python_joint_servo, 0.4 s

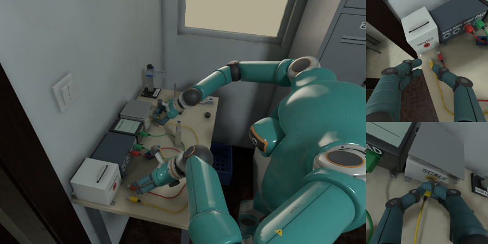R joints 60 48 -58 106 25 -82 133, 580 -185 50, 69 -13 -71, 26 -87 41, 0, tips 0 -11 145, 12 -3 142, -12 12 147. L joints 85 75 -84 132 -140 66 -26, 493 212 126, 69 -4 -72, -35 -89 -29, 20, tips 0 19 146, 12 -18 147, -12 -18 147. Torso joints 484. Base. Camera 300 606 745, 15 -74 -65, -97 -23 4
right.servo_j([1.054, 0.833, -1.018, 1.848, 0.438, -1.424, 2.323])
right.gripper.move(0.000)
right.move_thumb(0.000, -0.011, 0.145)
right.move_index(0.012, -0.003, 0.142)
right.move_middle(-0.012, 0.012, 0.147)
left.servo_j([1.477, 1.313, -1.467, 2.298, -2.440, 1.157, -0.460])
left.gripper.move(0.020)
left.move_thumb(0.000, 0.019, 0.146)
left.move_index(0.012, -0.018, 0.147)
left.move_middle(-0.012, -0.018, 0.147)
torso.move(0.484)
base.move(0.000, 0.000, 0.000)

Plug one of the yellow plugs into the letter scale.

right.servo_j([1.060, 0.825, -1.015, 1.815, 0.440, -1.405, 2.308])
right.move_thumb(0.000, 0.013, 0.132)
right.move_index(0.012, -0.012, 0.136)
right.move_middle(-0.012, -0.015, 0.133)
left.servo_j([1.477, 1.311, -1.468, 2.291, -2.438, 1.154, -0.464])
left.gripper.move(0.021)
left.move_index(0.012, -0.018, 0.146)
